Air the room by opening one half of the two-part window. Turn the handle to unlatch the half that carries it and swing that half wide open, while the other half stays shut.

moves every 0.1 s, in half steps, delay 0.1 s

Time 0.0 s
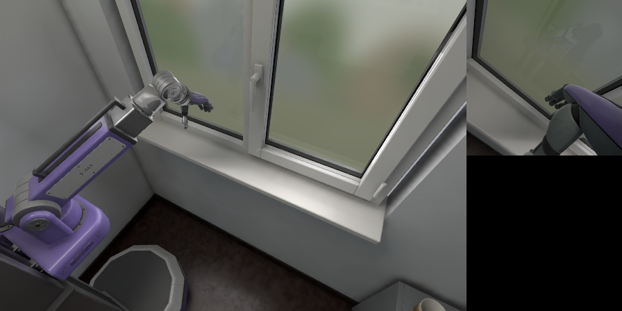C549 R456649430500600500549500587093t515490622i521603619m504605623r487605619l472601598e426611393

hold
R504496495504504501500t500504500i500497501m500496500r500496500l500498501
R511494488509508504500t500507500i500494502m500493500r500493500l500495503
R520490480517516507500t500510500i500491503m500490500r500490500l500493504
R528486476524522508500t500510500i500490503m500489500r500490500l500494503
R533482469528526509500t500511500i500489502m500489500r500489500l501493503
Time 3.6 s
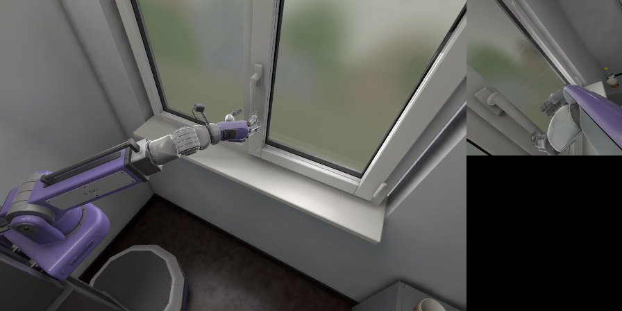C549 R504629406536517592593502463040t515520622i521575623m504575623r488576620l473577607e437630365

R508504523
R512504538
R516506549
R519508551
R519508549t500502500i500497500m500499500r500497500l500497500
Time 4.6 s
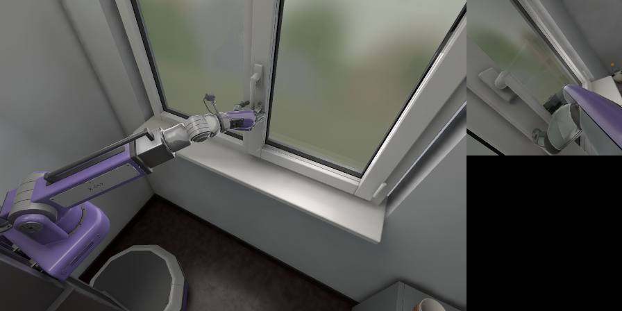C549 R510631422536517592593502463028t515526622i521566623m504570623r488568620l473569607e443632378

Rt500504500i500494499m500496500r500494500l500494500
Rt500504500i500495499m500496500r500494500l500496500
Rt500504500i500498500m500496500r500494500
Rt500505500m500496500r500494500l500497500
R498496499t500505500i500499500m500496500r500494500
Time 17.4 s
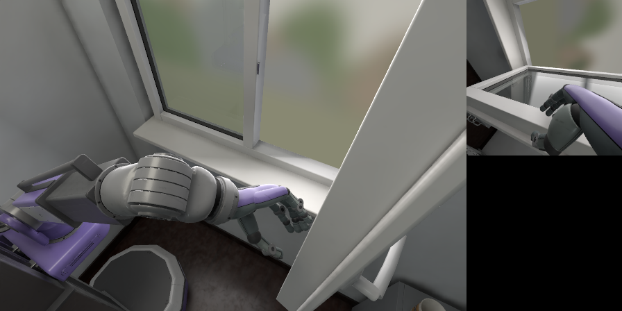C549 R516602291558566452557509581040t515520622i521575623m504575623r487576620l472577607e454578299

R495498504
R486498512
R476498522t500499500i500501500m500501500r500501500l500501500
R461498536t500495500i500505500m500505500r500505500l500504499
R451498546t500492500i500508500m500508500r500508500l500507498
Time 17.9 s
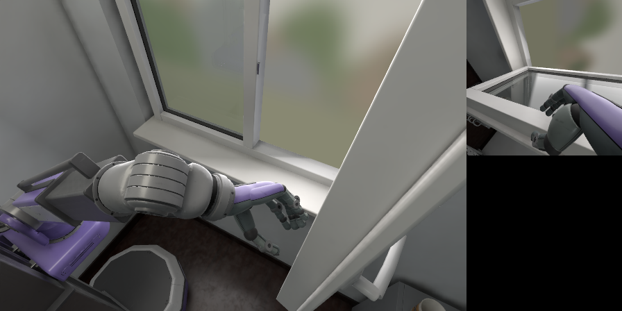C549 R513602293558566452557509581041t515520622i521575623m504575623r487576620l472578607e450578303

R445500551t500489500i500510500m500510500r500510500l500508498
R446500550t500489500i500511500m500511500r500511500l500508498
R455498541t500488500i500511499m500511500r500511500l500508497
R467498528t500489500i500510498m500511500r500510500l500508497
R483500517t500489500i500510498m500511500r500510500l500508497
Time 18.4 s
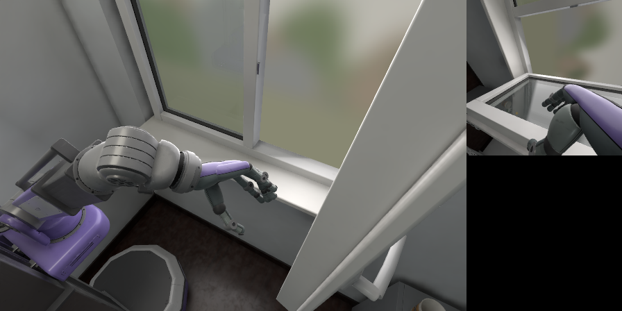C549 R500602305558566452557509581072t515504622i522591622m504591623r487592620l472590604e438579312

Rt500489500i500510497m500511500r500511500l500508496
Rt500491500i500508498m500509500r500509500l499507496
Rl499505497
hold
hold
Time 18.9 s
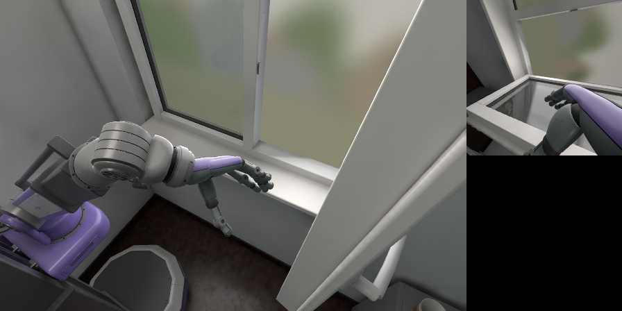C549 R499602306558566452557509581093t515491622i522603619m504605623r487605620l472600599e438580313

hold
hold
hold
hold
hold
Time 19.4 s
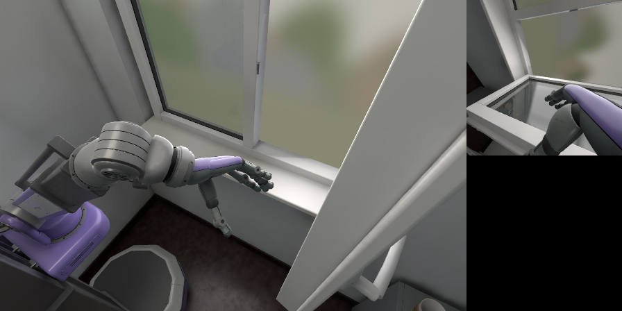C549 R499603306558566452557509581093t515490622i522603619m504605623r487605620l472601598e438580313

hold
hold
hold
hold
hold
